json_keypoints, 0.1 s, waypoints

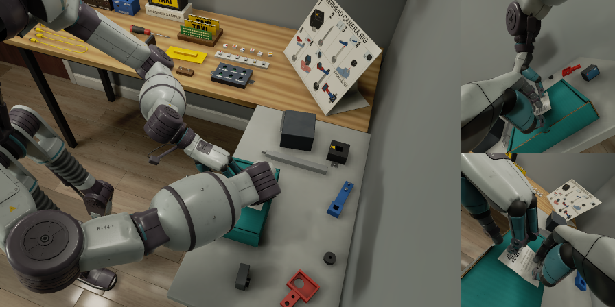R 753 18 84, 1 -1 -100, 4 100 -1, 11, tips 21 42 152, 30 72 153, 6 75 153. L 653 18 104, 35 1 -94, -93 9 -35, 18, tips 22 -39 153, 30 -77 154, 5 -77 155. Base. Camera 834 -576 1008, -17 61 -78, 96 27 0
{"right": {"points": [751.7, 18.9, 204.3, 752.0, 2.0, 84.5, 753.4, 33.4, 84.2], "thumb": [21.3, 41.7, 151.9], "index": [29.6, 71.9, 152.9], "middle": [5.9, 75.2, 153.2]}, "left": {"points": [611.4, 17.2, 217.0, 635.6, 19.8, 97.9, 670.9, 16.6, 111.1], "thumb": [21.7, -38.8, 152.9], "index": [29.5, -76.8, 154.2], "middle": [5.3, -77.1, 154.5]}, "base": [0.0, 0.0, 0.000]}

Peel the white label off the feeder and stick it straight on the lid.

{"right": {"points": [751.3, 20.0, 197.0, 751.5, 2.9, 77.0, 753.0, 36.8, 77.0], "thumb": [21.3, 36.9, 153.0], "index": [29.6, 77.7, 153.9], "middle": [5.9, 78.2, 154.2]}, "left": {"points": [613.9, 19.0, 216.3, 637.3, 21.0, 97.1, 672.7, 17.8, 110.0], "thumb": [21.5, -38.9, 152.9], "index": [29.5, -76.9, 154.1], "middle": [5.4, -77.8, 154.6]}, "base": [0.4, -0.2, 0.000]}
